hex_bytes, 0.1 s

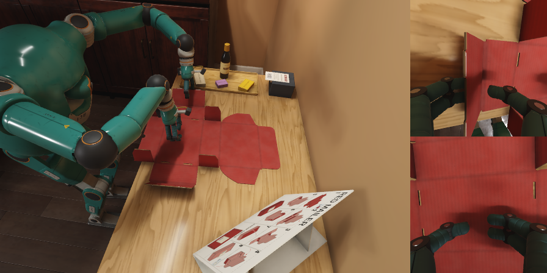R -87 675 637, 22 97 3, -9 5 -99, 26, tips 0 -22 130, 12 20 131, -12 21 131. L -57 678 877, 6 95 -30, -10 -29 -95, 25, tips 0 22 130, 12 -21 131, -12 -20 130. Base. Camera 1499, 2 73 68, 100 -3 0

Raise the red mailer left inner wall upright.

800800800800800800CCB8008008008008008008008008008047F2801800800800CBF800800800800800800800800800800800800
